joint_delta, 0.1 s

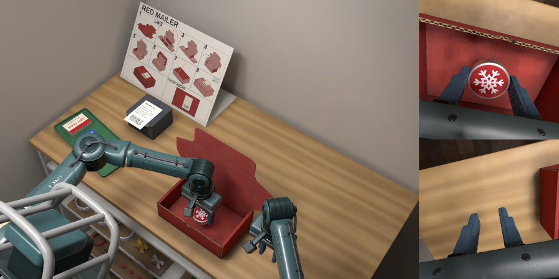R joints 100 49 -87 94 97 -100 44, 483 -256 921, -1 0 -100, -3 100 0, 29. L joints 97 8 -100 73 99 -84 65, 507 -9 837, 0 0 -100, -1 100 0, 56. Torso joints 261. Base. Camera -123 -514 2141, 51 39 -76, 62 -78 1

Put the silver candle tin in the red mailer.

R501500501500501499500500 L478497479498486529501495 T499 B500500500
